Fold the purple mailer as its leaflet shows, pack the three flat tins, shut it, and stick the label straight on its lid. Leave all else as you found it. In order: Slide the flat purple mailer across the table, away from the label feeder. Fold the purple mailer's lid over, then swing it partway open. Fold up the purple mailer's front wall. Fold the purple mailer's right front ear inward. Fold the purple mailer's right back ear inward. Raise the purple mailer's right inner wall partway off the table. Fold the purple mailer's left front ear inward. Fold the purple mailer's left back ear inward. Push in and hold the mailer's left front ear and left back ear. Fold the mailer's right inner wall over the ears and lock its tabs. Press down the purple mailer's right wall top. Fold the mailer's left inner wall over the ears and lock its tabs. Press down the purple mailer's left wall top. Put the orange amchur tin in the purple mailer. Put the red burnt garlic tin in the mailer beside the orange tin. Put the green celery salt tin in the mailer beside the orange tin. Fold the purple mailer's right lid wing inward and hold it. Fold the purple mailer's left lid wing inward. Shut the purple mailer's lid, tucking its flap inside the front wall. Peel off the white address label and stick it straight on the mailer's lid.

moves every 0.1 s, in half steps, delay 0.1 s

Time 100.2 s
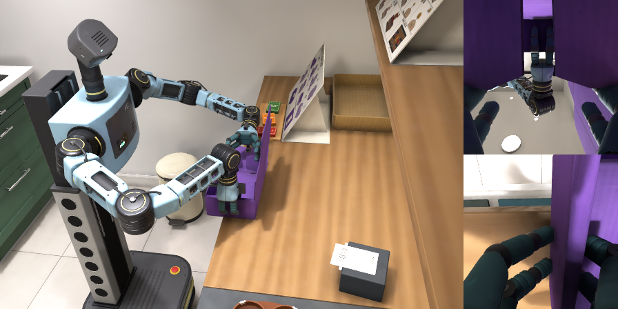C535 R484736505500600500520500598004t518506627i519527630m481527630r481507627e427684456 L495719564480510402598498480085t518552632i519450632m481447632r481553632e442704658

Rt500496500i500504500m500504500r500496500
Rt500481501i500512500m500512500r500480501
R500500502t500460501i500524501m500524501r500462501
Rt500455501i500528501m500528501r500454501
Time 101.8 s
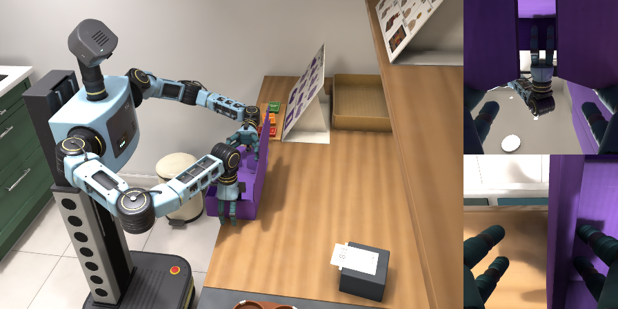C535 R485735506504600499516501599069t518458631i519543631m481543632r481458631e427684455 L496719565480510402598499480085t518552632i519450632m481447632r481553632e442704658

R509490506486466468500
R509488506484466468500
R505488507482466469500
R503486508478468469500
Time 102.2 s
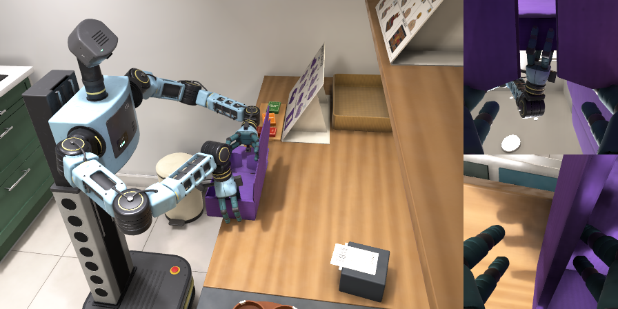C535 R487733507523597492498508600069t518458631i519543631m481543632r481458631e425683453 L495719565480510402598499480085t518552632i519450632m481447632r481553632e442704658

R502486510478468471500
R504486509478468471500
R504486509478466471500
R501486508477466472500
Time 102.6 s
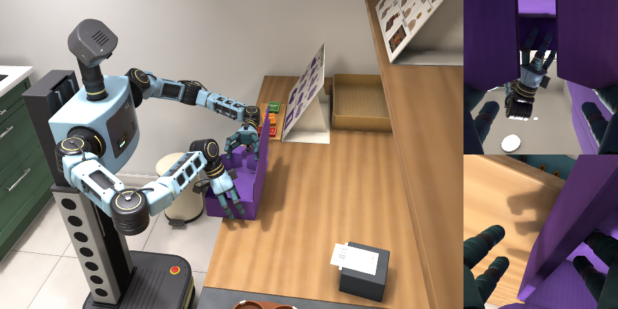C535 R488731508540591487482522596069t518458631i519543631m481543632r481458631e424682452 L496719565480510402598499480085t518552632i519450632m481447632r481553632e442704658

R499486508475468472500
R500486510473468474500
R500488510472468479500
R500488510470468481500e505488503
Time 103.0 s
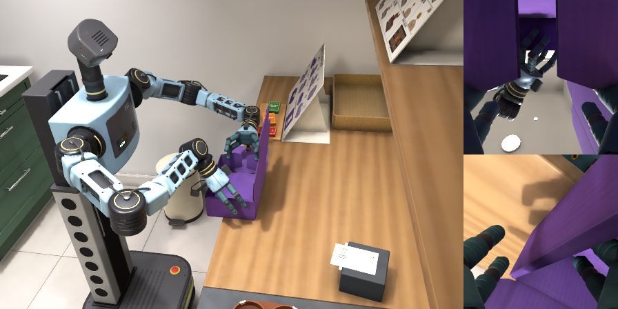C535 R489728510555581483470539587069t518458631i519543631m481543632r481458631e423681451 L495719565480510402598499480085t518552632i519450632m481447632r481553632e442704658

R500488510468468483500e507484505
R500490510467466488500
R501494506467468496500
R500498500472472501500
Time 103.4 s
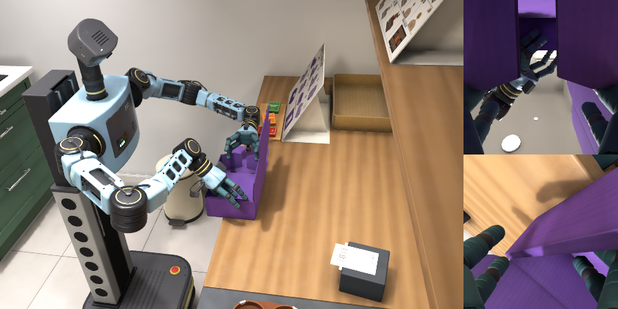C535 R489726511565573480458556571069t518458631i519543631m481543632r481458631e424678452 L495719565480510402598499480085t518552632i519450632m481447632r481553632e442704658

R501502492478478504500
R498508490487486504500
R498514490
R499520492
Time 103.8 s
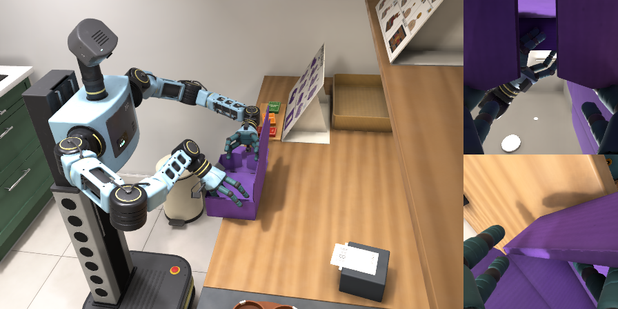C535 R489727510565573479451562561069t518458631i519543631m481543632r481458631e424677452 L495719565480510402598499480085t518552632i519450632m481447632r481553632e442704658

R499526494
R499528496
R499528496i500499500
Rr500502500
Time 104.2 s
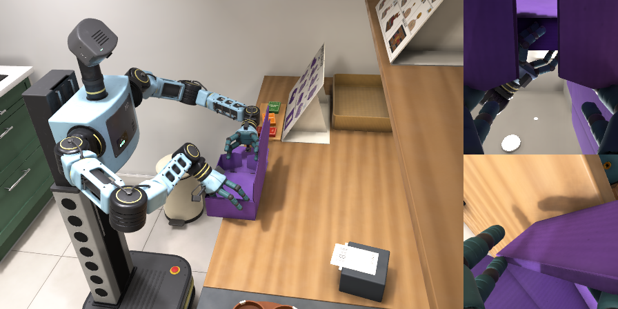C535 R489730510566572479451562561069t518458631i519543631m481543632r481453631e424679452 L495719565480510402598499480085t518552632i519450632m481447632r481553632e442704658

R501518494i500498499r500505500
Rr500508501
Rr500510501 L499512496498500500500
Ri500499500r500512502
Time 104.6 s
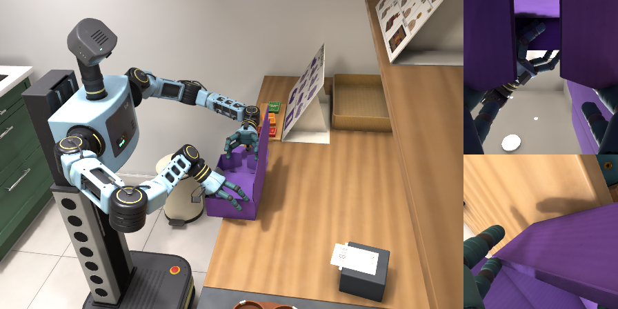C535 R489731510566572479451563560068t518458631i519542631m481543632r481450630e424680452 L495719565480509402598499480086t518552632i519450632m481447632r481553632e442704658

Rr500514501
Rr500515502
R503502495r500516502
R502486500r500517502
R504474501506504501500r500518501
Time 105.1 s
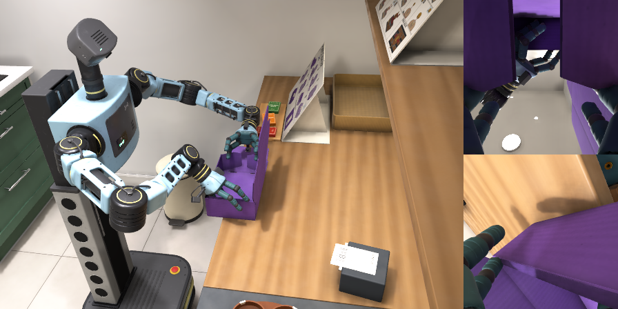C535 R489730510566572478451563560069t518458631i519543631m481543632r481453631e424679452 L495719565480509402598499480086t518552632i519450632m481447632r481553632e442704658

R502468500512510500500r500517501
R500474498520518498500r500514500e495492493
R497482494528526497500i500499501r500507500e493494493 L496510499
R495492493533530500500r500494499e490500492
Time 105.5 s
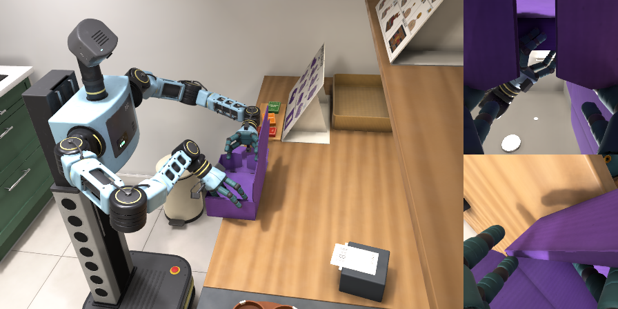C535 R489726510565573480457557570068t518458631i519542631m481543632r481470632e424678451 L496719565480510402598499480085t518551632i519450632m481447632r481553632e442704658

R493500493533534504500i500501500r500489499
R493504495532534510500
R493506497530532517500r500493500
R496506499529530523500
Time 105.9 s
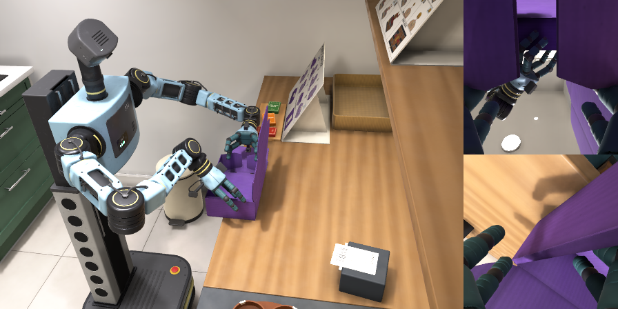C535 R488727509558579482470542586068t518458631i519542631m481543632r481460631e423679450 L496719565480510402598499480085t518551632i519450632m481447632r481553632e442704658

R496504499527530526500
R498504498527530527500 L498500498
R497506496525530528500 L498482498
R498506498523532528500 L498460500
